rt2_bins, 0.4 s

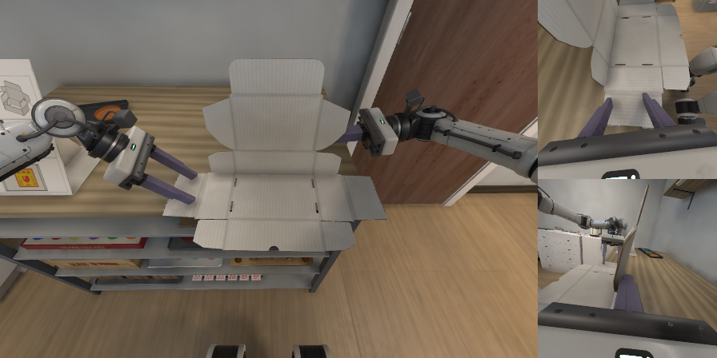R 564 -115 923, 0 99 -15, 100 0 1, 0. L 477 198 839, 10 -59 -80, -99 -16 0, 70. Base. Head 0 49. Camera 146 -1 1242, 66 0 -75, 0 -100 0

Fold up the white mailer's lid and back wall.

0 93 147 100 115 129 137 254 128 128 128 128 128 128 115 128 128 128 128 128
